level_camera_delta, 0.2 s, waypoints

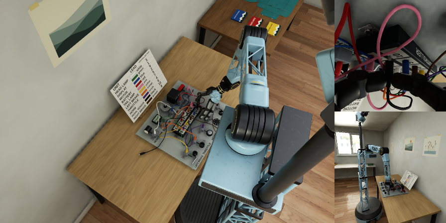R 216 1574 1015, -71 65 -26, 36 2 -93, 5, tips 0 -17 159, 30 94 176, 0 11 161, -30 94 176. Base. Camera 1657, 0 85 53, 100 0 0

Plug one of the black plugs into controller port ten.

R505504501496500509495t500510494i500501500m500484490r500501500 B500500500
